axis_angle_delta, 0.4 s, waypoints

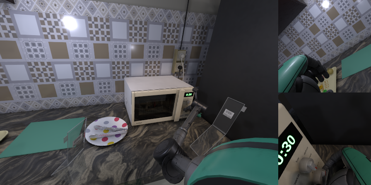R 403 -782 97, 76 -19 -62, -41 -89 -22, 18, tips 15 24 124, 15 69 125, 6 45 64, -10 42 57, -21 41 52. L 441 228 284, 48 -14 -87, -84 22 -50, 26, tips 15 -27 124, 21 -67 126, 4 -67 125, -12 -68 122, -28 -70 109. Base. Head -40 21. Camera 94 -60 527, 69 -60 -40, -64 -76 3

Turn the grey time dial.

right position: 0.0 -0.1 0.1; rotation: 0.91 -0.42 -0.01 15.7; gripper: 0.3; thumb: 0.1 0.7 -0.1; index: 0.1 -0.6 -0.2; middle: 0.0 0.0 0.2; ring: 0.0 0.0 0.1; little: 0.0 0.0 0.1
left position: 0.0 0.0 0.0; gripper: 2.6; thumb: 0.0 -0.1 0.0; index: 0.0 -0.1 0.0; middle: 0.0 -0.1 0.0; ring: 0.0 0.0 0.0; little: 0.0 0.1 0.0
base: 0.0 0.0 0.0
head: 0.2 0.1
